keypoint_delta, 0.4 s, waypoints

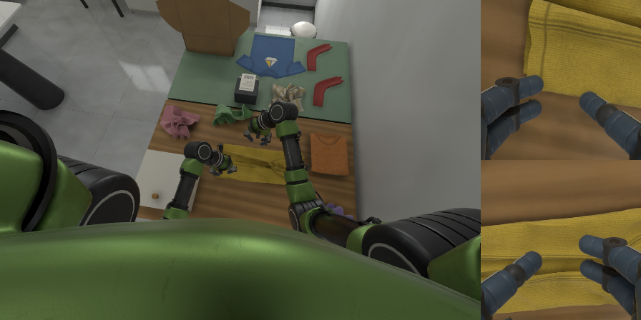R 75 756 384, 0 100 0, 98 0 -17, 31, tips 0 -25 146, 12 23 147, -12 23 146. L -76 817 256, -1 100 1, 100 1 -3, 30, tips 0 24 146, 12 -23 146, -12 -23 147. Base. Camera 871, 0 93 36, 100 0 0

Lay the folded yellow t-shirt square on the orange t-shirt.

R491502503504499500496499502t500500500i500499500m500500500 L494496490495501499504501499t500500500i500500500m500501500 B500500500
